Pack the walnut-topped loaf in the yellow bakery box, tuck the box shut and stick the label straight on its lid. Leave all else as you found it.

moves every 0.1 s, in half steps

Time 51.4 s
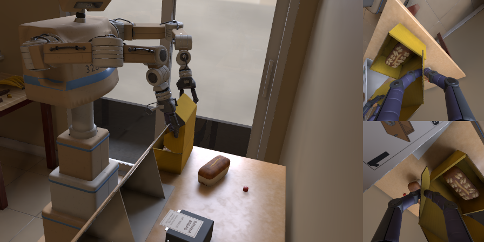C525 R505642529534594491463522590000t500493646i500507646e446560499 L521643594520590460584505553000t500507646i500493646e495570674

R491498511517532492500 L485496489491470509500e501506494
R491498511517532492500 L485498489491470507500e501500492
R493498513517530492500 L485498487491470507500e501502492
R493498513519530492500 L485496487491470509500e501508492
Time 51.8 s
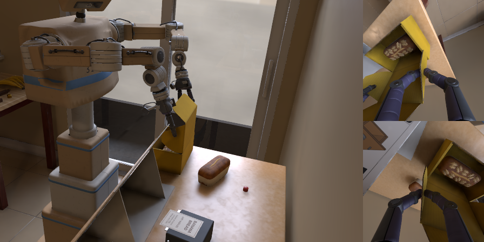C525 R504642532537593495487511598000t500493646i500507646e446563497 L518643592524588459569514571000t500507646i500493646e495571673

R495496512519530492500 L487496487489470509500
R495498512521530492500e495510486 L485498487489470509500
R495498512521528492500e492512483 L487498487489470509500
R493498513523526492500e492518481 L487498485487470507500
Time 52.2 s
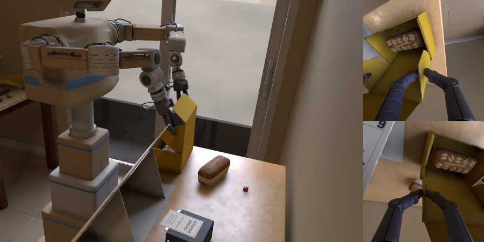C525 R504642535542591500509495599000t500493646i500507646e444565493 L516643589528586458550525583000t500507645i500493646e496573672

R493500513525526492500e492520481 L487500485485470507500
R493500513525524492500 L485502487485472507500
R483508512525514486500 L479508494484480501500
R475516510524504480500 L472516498481490494500
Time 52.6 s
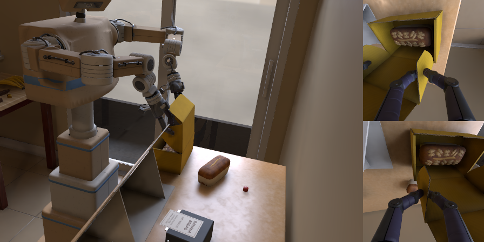C525 R501643538551586511522475594000t500494645i500507646e441570487 L513645587533581453534536587000t500506645i500492647e496577672

R469522509520492476500 L468524505479502486500
R466526507516484473500 L469528511480510482500
R466532505513480469500 L471532513482514479500
R468532503511480469500 L475534510484514477500
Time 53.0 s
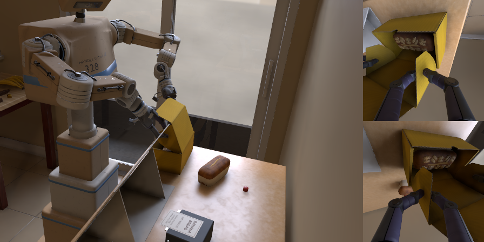C525 R495649540565571526505461592000t500494645i500509647e428583473 L507651588540569440545543579000t500506645i500491647e492589683

R472534500507482469500 L477534510484512477500
R478532500505482471500 L483532512486512477500
R482526500506486475500 L487524509488510481500
R488518499504490482500 L491516507491506487500
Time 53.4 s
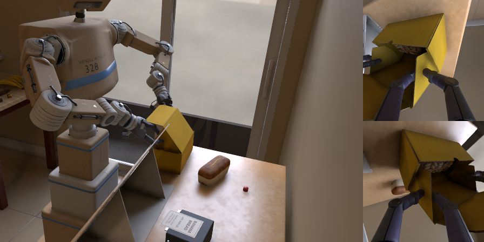C525 R491655540573557536489458590000t500495645i500509647e413597466 L504657590545558431556542572000t500506645i500491647e483603694

R494510501501494490500 L496508502
R496504500 L498502502498502496500
hold
Rt500506498i500485494
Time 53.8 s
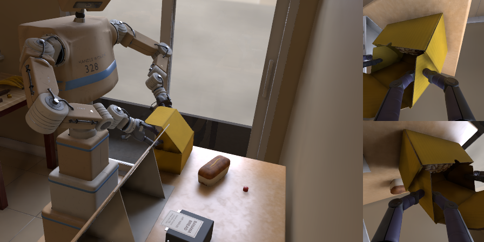C525 R491656539574555538486458590000t500495645i500509647e410599466 L504658590545555430558541570000t500506645i500491647e481605696

R498500502t500504498i500489495 Lt500496498i500511495
Rt500501499i500496498 Lt500499499i500504498
Rt500499500i500501500 Lt500501500i500499500
Rt500497500i500503500 Lt500503500i500497500
Rt500495500i500505499 Lt500505501i500495500
Rt500485501i500511499 Lt500514501i500489499
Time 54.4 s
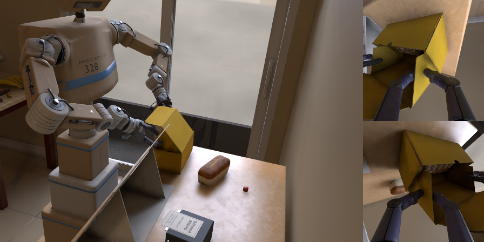C525 R491656540574555538486458590004t500492645i500512647e410599466 L504658590545555430558542570004t500509645i500488647e481605696

Rt500484501i500509499 Lt500515500i500491499
Rt500485501i500505500 Lt500514500
Rt500495500 Lt500506500i500498500
Rt500502500 Lt500499500
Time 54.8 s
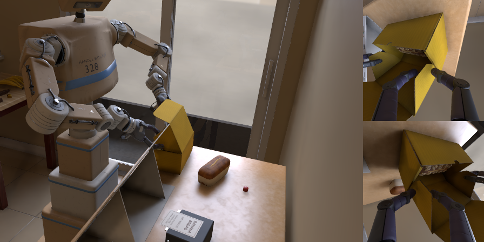C525 R491656540574555538485458590029t500475646i500520647e410600466 L504658590545555430558542570029t500525646i500480646e481605696

Lt500496500
hold
hold
hold
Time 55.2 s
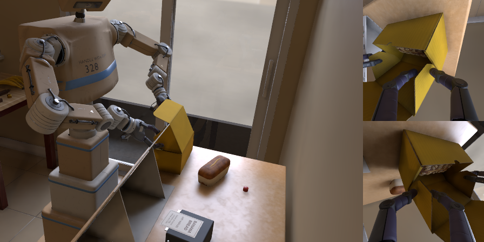C525 R491656540574555538485458590025t500479646i500520647e410599466 L504658590545555430558542570025t500521646i500480647e481605696

R494496501 L496496502
R478486500 L483488512
R462476499 L468478521
R453472494 L460470530
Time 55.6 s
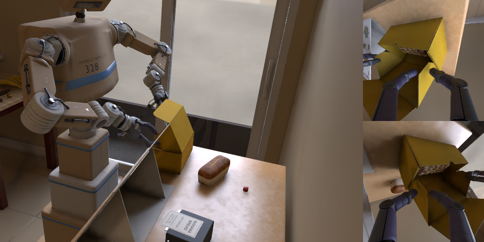C525 R486653539574555538486458590025t500479646i500520647e407598464 L500655593545555430558542570025t500521646i500480647e479605698

R453470486 L465470537
R457470470e454470476 L478470548
R464470457e448462475 L491470555
R472476460e452468480 L496476549
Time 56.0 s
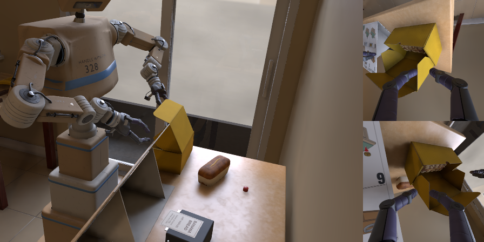C525 R477647532574555538486458590024t500479646i500520647e397592459 L496649604545555430558542570025t500521646i500480647e474599709

R481482472e467476489 L497484534
R493490485 L500492518
R498496496
hold
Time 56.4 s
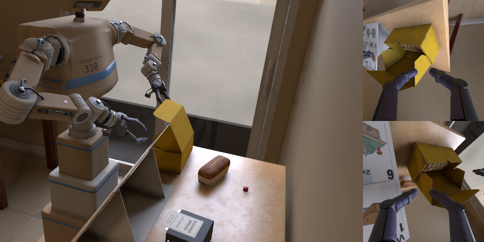C525 R476645529574555538485458590024t500479646i500520647e392589457 L496648607545555430558542570025t500521646i500480647e471596713

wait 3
R498498502
hold
hold
R502482502492494499500t500494500i500506500 L507494507503506494500t500503501i500497500
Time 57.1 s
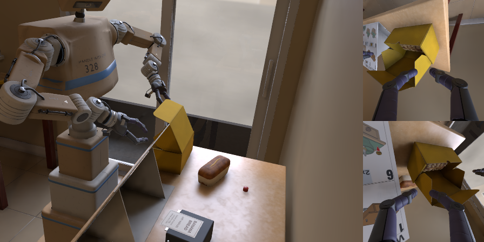C525 R476645529574555538486458590024t500479646i500520647e392589457 L496648607545555430558542570025t500521646i500480647e471596713

R508466501484486497500t500485500i500515500 L515490513507512485500
R512450501478480496500i500515500 L522488520508518477500i500498500
R514440501471476495500 L528484524512524473500t500501500
R518438502467472495500 L532484525513524469500
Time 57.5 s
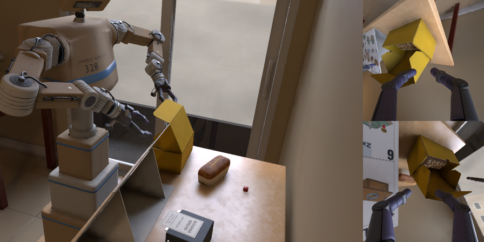C525 R478636529571559539471474592052t500465646i500534647e396582457 L501645610544553428572527564030t500523646i500477647e469591717

R521442506468470497500 L532484525513526469500
R521448512468470497500 L532486525513526469500
R524450520467470495500 L535488527513526467500
R525458528467468495500 L535490527513526465500
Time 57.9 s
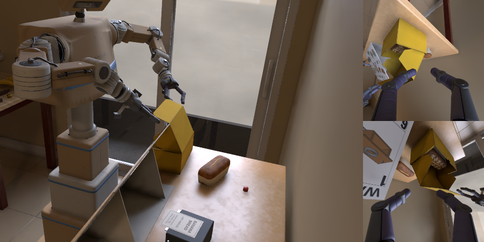C525 R483624532564566539450498587055t500464646i500536647e407571460 L509643616542550424587501549030t500524646i500477647e466587720

R525464532469468495500 L534492525513524465500
R527470538471468495500e562454539 L534494525513524467500
R530478544472468496500 L532496525511524467500
R530484550472466496500 L530496521511522469500
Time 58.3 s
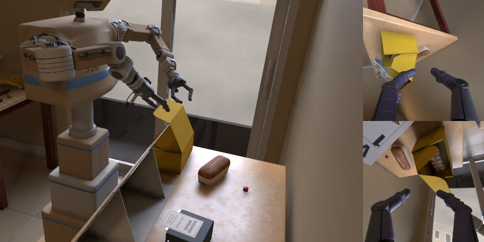C525 R490619540557573538430518570055t500464646i500536647e420561468 L517642621540546421591474531030t500524646i500477647e464585722

R531490555473464494500 L526498518510518473500
R534496561475464494500 L519496512506514479500
R534502565475466494500 L511496509505508488500
R534506565477466494500 L504496504503504494500
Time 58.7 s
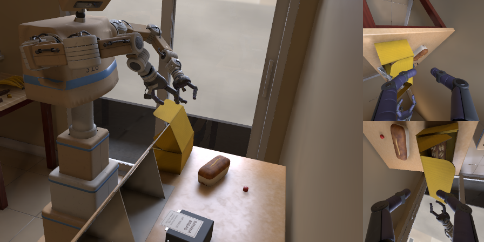C525 R498618554549579537416532543055t500464646i500536647e435556482 L522642625538545419589458519030t500524646i500477647e464585722

R528510562480468496500
R512524541488480497500
R494538521494492497500e516514519
R479542508497498494500e506520501
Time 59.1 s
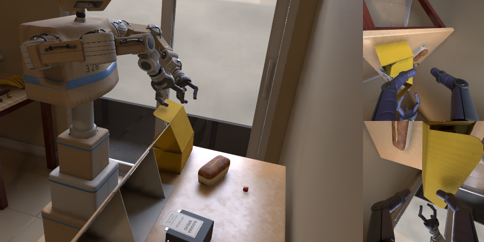C525 R502624564544582536411537525055t500464646i500536647e442556492 L522642625538545419589457518030t500524646i500477647e464585722

R470544505499500492500e503526494
R470546505499500490500
R472548506497500490500
R480550504497500490500
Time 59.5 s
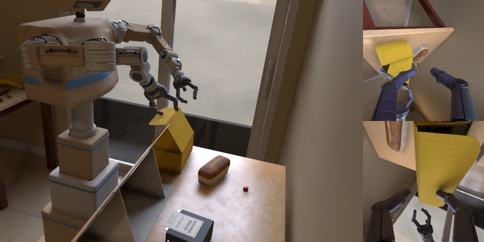C525 R496635565549580535413544524054t500464646i500535647e443563491 L522642625538545419589457518030t500524646i500477647e464585722

R490552501499500492500
R504552496500500496500
R515548493
R512548495
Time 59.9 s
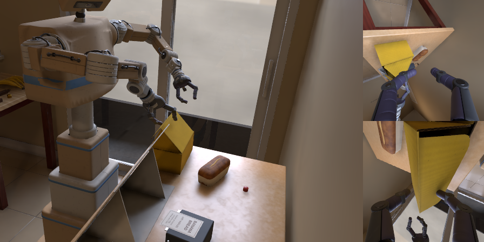C525 R497646565552578534415546523055t500464646i500536646e444572491 L522642625538545419589457518030t500524646i500477647e464585722

R500550498
R486542501500500502500
R474532504503500508500
R464526507503500512500
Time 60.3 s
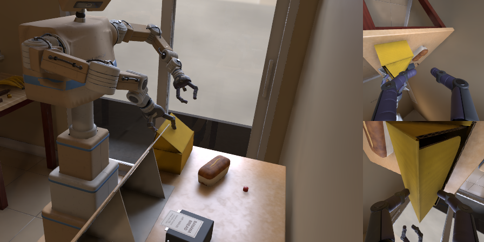C525 R495656565550579535413544524058t500462646i500537647e444579491 L522642625538545419589457518030t500524646i500477647e464585722

R459522510503500514500t500503500i500495499
R459524510503500512500t500507499i500491498e503508506
R464528507503500510500i500492499
R474524506503500506500t500501500i500502501
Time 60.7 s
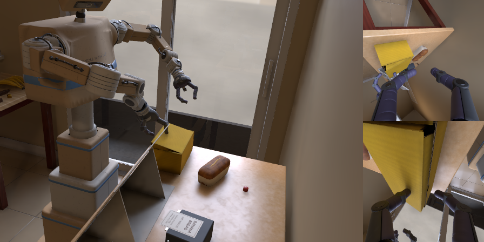C525 R487662567543583537410536525048t500466645i500530645e444582492 L522642625538545419589457518030t500524646i500477647e464585722

R482520504
R488510501t500497501i500506501
hold
R498498498
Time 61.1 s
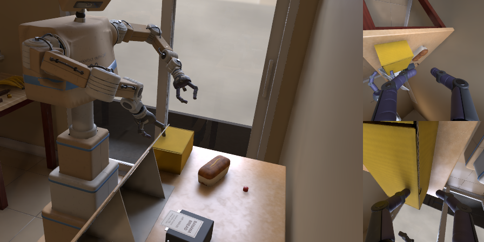C525 R485665568542583537410535525055t500463646i500535647e444584492 L522642625538545419589457518030t500524646i500477647e464585722

hold
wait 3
R500498496
hold
Rt500501500
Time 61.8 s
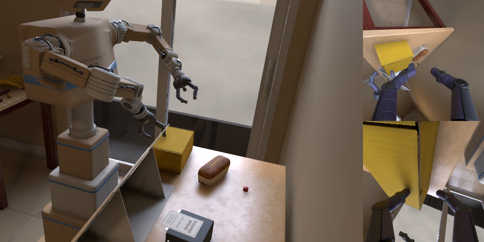C525 R485665568542583537410535525055t500463646i500535647e444584492 L522642625538545419589457518030t500524646i500477647e464585722

hold
hold
R496472500t500512500i500488500
R494444501500502502500
R488434501502508504500t500513500i500488500
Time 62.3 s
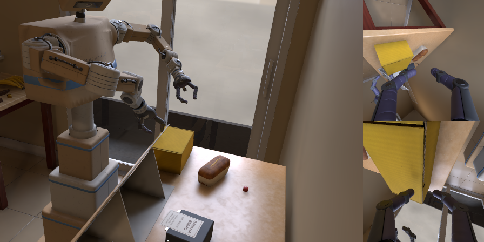C525 R485658568542583537410534527036t500474646i500526647e444580492 L522642625538545419589457518030t500524646i500477647e464585722

R480436502505516510500t500503499i500497499
R468444499508530517500t500506498i500492498
R460452498508542525500t500502500i500498500e510448523
R456454498510546527500t500505499i500494499e508446525
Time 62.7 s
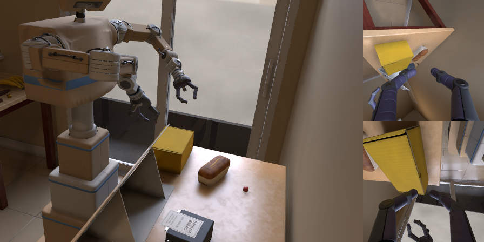C525 R478646568538587532416519550025t500479645i500521646e445570494 L522642625538545419589457518030t500524646i500477647e464585722

R454454498510546527500t500506499i500491498
R460460498508542523500t500501500i500499500
R466468497506536520500t500503500i500496499
R474476498503526516500t500497501i500504502
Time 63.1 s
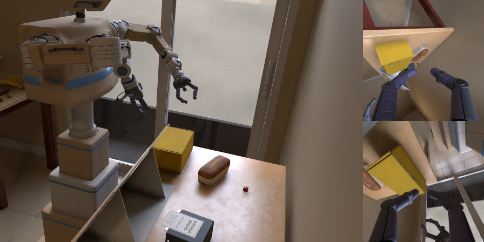C525 R470639567533591527432503574017t500483645i500516645e446560498 L522642625538545419589457518030t500524646i500477647e464585722

R484484499503516510500t500498501
R490492499
R494496499500502502500
hold
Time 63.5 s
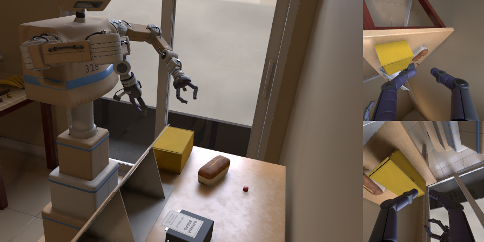C525 R468637567531592525436500577022t500481646i500519647e446558499 L522642625538545419589457518030t500524646i500477647e464585722

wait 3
R496498500
hold
hold
R496496498
hold
hold
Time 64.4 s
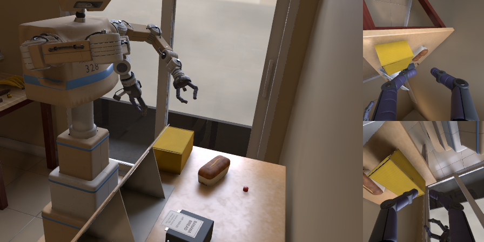C525 R468637567531592526436500577022t500481646i500519647e446557499 L522642625538545419589457518030t500524646i500477647e464585722

B500497496
B499488483
B497476466
B495465451
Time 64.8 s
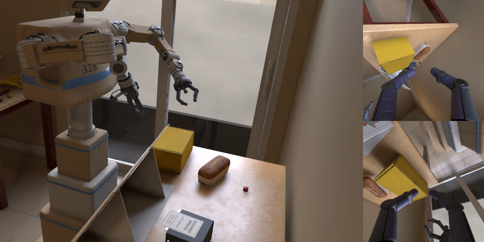C525 R465637560532592523440500580022t500481646i500519647e438557491 L522642615534545417589457514030t500524646i500477647e468585713

B494458441
B493456438
B494459441
B495465450
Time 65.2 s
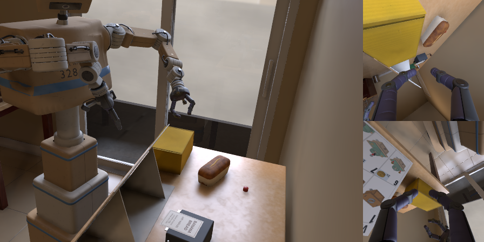C525 R447637530536591518456500590022t500481646i500519647e410557470 L513641573518545413590457497030t500524646i500477647e479585682

B496473462
B498485479
R500498504 B502495492
R503498506500500500500 B508499493
